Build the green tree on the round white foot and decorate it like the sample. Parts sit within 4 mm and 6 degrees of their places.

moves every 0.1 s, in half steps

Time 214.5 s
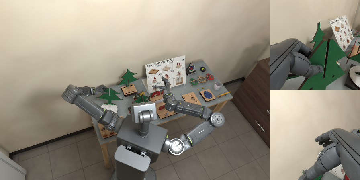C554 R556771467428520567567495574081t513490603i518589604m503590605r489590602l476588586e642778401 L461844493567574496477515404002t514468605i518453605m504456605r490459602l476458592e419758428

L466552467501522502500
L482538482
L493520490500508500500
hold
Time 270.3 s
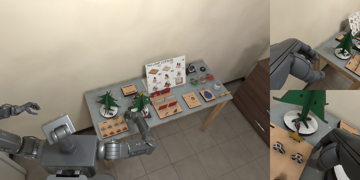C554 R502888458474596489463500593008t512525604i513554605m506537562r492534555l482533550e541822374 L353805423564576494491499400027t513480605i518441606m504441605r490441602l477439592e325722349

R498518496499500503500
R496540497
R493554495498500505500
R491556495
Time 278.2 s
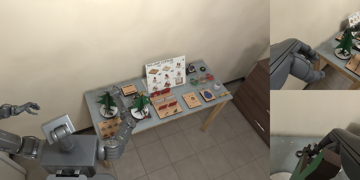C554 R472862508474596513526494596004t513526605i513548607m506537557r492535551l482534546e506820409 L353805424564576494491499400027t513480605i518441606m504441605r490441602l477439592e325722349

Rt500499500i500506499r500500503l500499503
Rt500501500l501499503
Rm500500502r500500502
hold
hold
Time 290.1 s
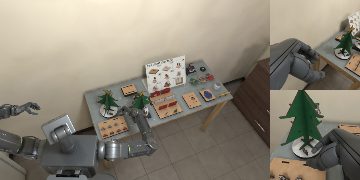C554 R491871458438577485480503598008t512525605i513553605m505537562r492534556l482533550e542822372 L353805423564576494491499400027t513480605i518441606m504441605r490441602l477439592e325722349

R520624468502472508500
R511610477502472508500
R502588486503476505500
R498554492502482504500
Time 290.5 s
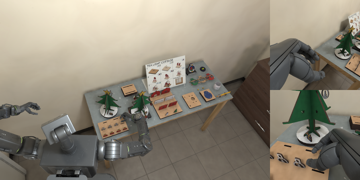C554 R493888455437574476466501594008t512525605i513553605m505537562r492534556l482533550e534830374 L353805424564576494491499400027t513480605i518441606m504441605r490441602l477439592e325722349

R498526496
hold
hold
hold
hold
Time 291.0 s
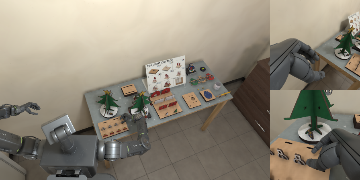C554 R493890454438574475463500593008t512525605i513553605m505537562r492534556l482533550e531832376 L353805423564576494491499400027t513480605i518441606m504441605r490441602l477439592e325722349

R493516495
R482532491
R473544486
R471546487
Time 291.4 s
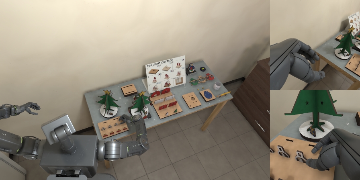C554 R490895453438574475463501593008t512525605i513553605m505537562r492534556l482533550e529834376 L353805424564576494491499400027t513480605i518441606m504441605r490441602l477439592e325722349

R476540487
R479532488502500499500
R487520491
hold
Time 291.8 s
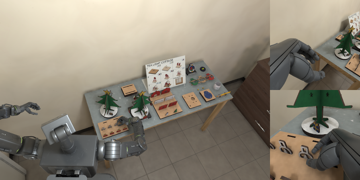C554 R487901452438574475463500593008t512525605i513553605m505537562r492534556l482533550e525836376 L353805424564576494491499400027t513480605i518441606m504441605r490441602l477439592e325722349

hold
Rt500504500i500498501
Rt500506500i500496501
Rt500506500i500495500
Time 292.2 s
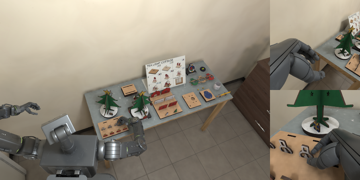C554 R487901452438574475463500593003t513529605i513551606m505537562r492534556l482533550e525836376 L353805424564576494491499400027t513480605i518441606m504441605r490441602l477439592e325722349

Rt500506500i501492500
Rt500506500i501493500
Rt500506500i501494499
Rt500505498i501494498m500500499r500500499
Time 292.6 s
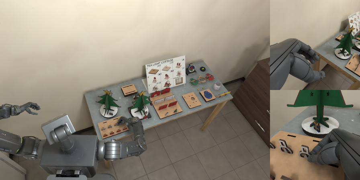C554 R487901452438574475463500593000t512533606i514546606m505537562r492534556l482533550e525836376 L353805424564576494491499400027t513480605i518441606m504441605r490441602l477439592e325722349

Rt501506497i501493497m500500497r500500498l500500498
Rr500500497
Ri501494498m500500497l500500498
Rm501500497r500500498l500500498
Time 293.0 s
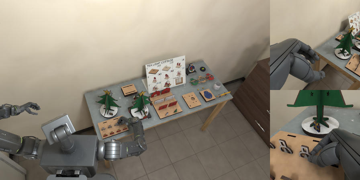C554 R487901452438574475463500593000t513533604i514546606m505537559r492533553l482533548e525836376 L353805424564576494491499400027t513480605i518441606m504441605r490441602l477439592e325722349

hold
hold
R501480497500502500500m500500499r500501498l500501499
R499458498500504500500e533482486
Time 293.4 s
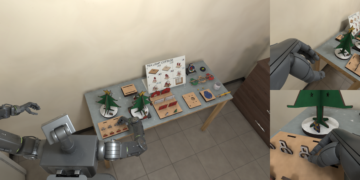C554 R487900452438575475463500593000t513533604i514546606m506537557r492534551l482534546e526836375 L353805424564576494491499400027t513480605i518441606m504441605r490441602l477439592e325722349

R490430498499518498500
R474410497498532496500
R452394497498542496500
R428386498499546498500
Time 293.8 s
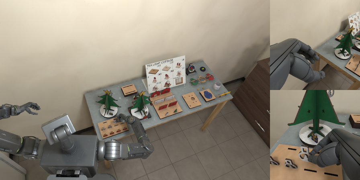C554 R482886452438577485480502598000t513533604i514546606m506537557r492534550l482534546e536830370 L353805423564576494491499400027t513480605i518441606m504441605r490441602l477439592e325722349

R411384504501546502500
R401386513501548502500e486516494
R409396527501550502500
R424412541500552500500
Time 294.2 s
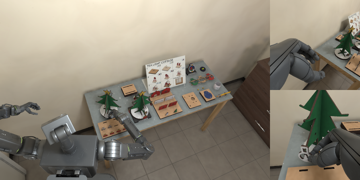C554 R467868455436577501506503600000t513533604i514546606m506537557r492534550l482534546e537830368 L353805424564576494491499400027t513480605i518441606m504441605r490441602l477439592e325722350

R451434551502550499500
R475458550500544500500
R491478536500530500500
hold
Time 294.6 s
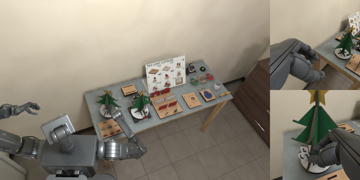C554 R462861463438577515528503596000t513533604i514546606m506537557r492534550l482534546e526838371 L353805424564576494491499400027t513480605i518441606m504441605r490441602l477439592e325722350

R501496506
hold
hold
hold
R502502504503504501500
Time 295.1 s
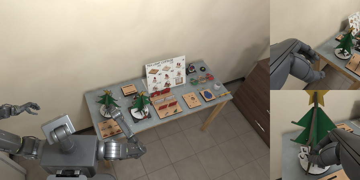C554 R462861464438577516529503596000t513533604i514546606m506537557r492534550l482534546e524839372 L353805423564576494491499400027t513480605i518441606m504441605r490441602l477439592e325722349

R504502509505506502500
R505502511
R505500511
R504498509
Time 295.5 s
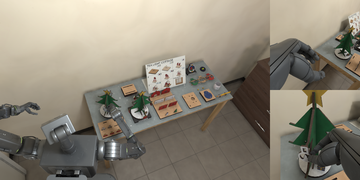C554 R462862466438576520531501595000t513533604i514546606m506537557r492534550l482534546e523839372 L353805424564576494491499400027t513480605i518441606m504441605r490441602l477439592e325722349

R504498507
hold
hold
hold
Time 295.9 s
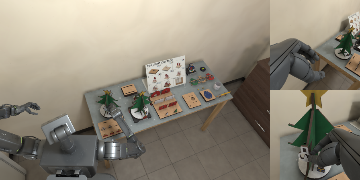C554 R463861467438576520531501595000t513533604i514546606m506537557r492534550l482534546e523839373 L353805424564576494491499400027t513480605i518441606m504441605r490441602l477439592e325722349

R504502507500496500500
R505506515500492500500
R506508517
R504506513
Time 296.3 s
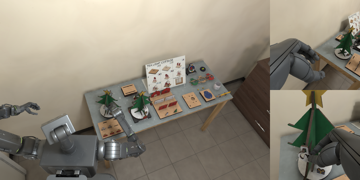C554 R463863469438576518528501596000t513533604i514546606m506537557r492534550l482534546e523838374 L353805424564576494491499400027t513480605i518441606m504441605r490441602l477439592e325722349

hold
Rt501504499i501495499
R501500497t500501500i500498500
Rt500499500i500500499
